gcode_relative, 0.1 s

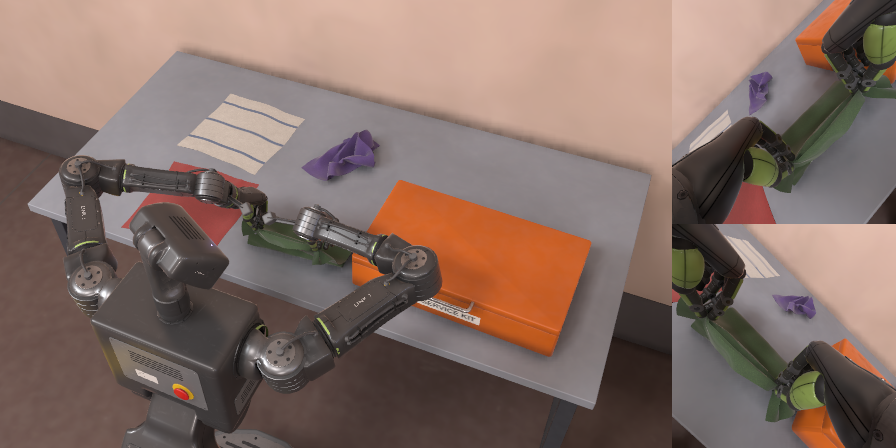R 482 -64 102, -1 4 -100, 98 21 0, 0, tips 13 40 124, 20 50 125, 4 46 123, -13 47 122, -27 49 109. L 488 103 99, -3 -7 -100, -95 30 1, 0, tips 14 -38 124, 23 -51 125, 5 -50 125, -12 -47 122, -28 -49 109. Base. Camera -629 -660 1562, 61 29 -74, 41 -91 -2

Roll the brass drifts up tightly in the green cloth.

T1 G91 G1 X7.0 Y-0.3 Z6.5
T2 G91 G1 X6.5 Y-0.1 Z5.7
